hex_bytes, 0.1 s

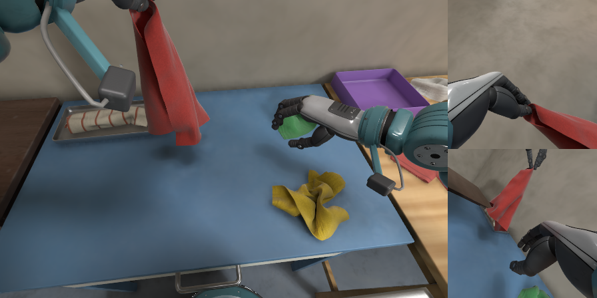R 129 331 277, -39 88 28, -63 -47 61, 34, tips 15 23 124, 21 71 125, 4 72 125. L -97 96 305, -7 67 74, -44 65 -62, 0, tips 14 -36 126, 21 -50 126, 4 -51 126. Base. Head -6 54. Camera 1262, 0 81 58, 100 0 0

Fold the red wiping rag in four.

800800800800800800A63800800800800800800800800800800800800800800800FFF800800800800800800800800800800800800800800
